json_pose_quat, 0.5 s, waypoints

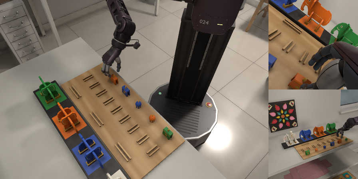R 335 -363 860, 10 8 -99, 82 -57 4, 36, tips 12 15 105, 20 64 105, 5 64 105, -9 34 55, -18 33 50. Base. Camera 909 -85 1536, -59 -19 -79, -29 96 -1
{"arm": {"position": [0.335, -0.363, 0.860], "rotation": [0.012, -0.883, -0.466, -0.064], "gripper": 0.036, "thumb": [0.012, 0.015, 0.105], "index": [0.020, 0.064, 0.105], "middle": [0.005, 0.064, 0.105], "ring": [-0.009, 0.034, 0.055], "little": [-0.018, 0.033, 0.050]}, "base": [0.000, 0.000, 0.000]}

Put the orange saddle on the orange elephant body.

{"arm": {"position": [0.336, -0.364, 0.823], "rotation": [0.012, -0.884, -0.462, -0.064], "gripper": 0.021, "thumb": [0.012, 0.023, 0.104], "index": [0.020, 0.057, 0.105], "middle": [0.005, 0.055, 0.105], "ring": [-0.009, 0.034, 0.056]}}
